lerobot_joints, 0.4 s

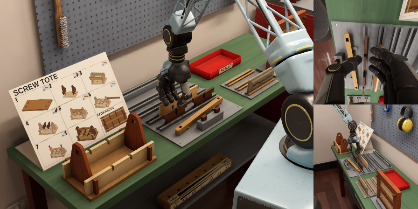R joints 32 48 0 99 1 33 -18, 642 -365 84, 0 0 -100, 97 -26 0, 21, tips 0 -23 176, 30 21 178, 0 21 178, -30 21 178. Torso joints 601. Camera -74 1000 1043, 43 -73 -54, -86 -50 0
{"j1.pos": 31.8, "j2.pos": 47.7, "j3.pos": -0.4, "j4.pos": 99.2, "j5.pos": 0.7, "j6.pos": 33.0, "j7.pos": -17.8, "grip.pos": 14, "thumb_x.pos": 0.0, "thumb_y.pos": -23.0, "thumb_z.pos": 175.7, "index_x.pos": 30.3, "index_y.pos": 21.1, "index_z.pos": 177.8, "middle_x.pos": 0.0, "middle_y.pos": 21.1, "middle_z.pos": 177.7, "ring_x.pos": -30.3, "ring_y.pos": 21.1, "ring_z.pos": 178.1, "t1.pos": 601.5}

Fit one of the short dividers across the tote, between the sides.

{"j1.pos": 31.7, "j2.pos": 50.3, "j3.pos": -0.4, "j4.pos": 98.9, "j5.pos": 0.7, "j6.pos": 30.6, "j7.pos": -17.8, "grip.pos": 12, "thumb_x.pos": 0.0, "thumb_y.pos": -20.1, "thumb_z.pos": 175.8, "index_x.pos": 30.3, "index_y.pos": 18.5, "index_z.pos": 177.8, "middle_x.pos": 0.0, "middle_y.pos": 18.6, "middle_z.pos": 177.7, "ring_x.pos": -30.3, "ring_y.pos": 17.6, "ring_z.pos": 178.1, "t1.pos": 601.5}
